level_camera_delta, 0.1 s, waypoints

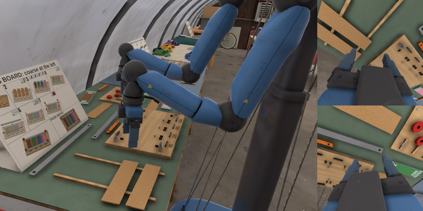R -133 441 1170, 0 100 0, -30 0 95, 70. L -59 421 723, -3 100 0, -31 -1 95, 81. Base. Camera 530, 3 38 92, 100 -9 0

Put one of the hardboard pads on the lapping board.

R458516509500455500500 L529520472500455497485 B500500500
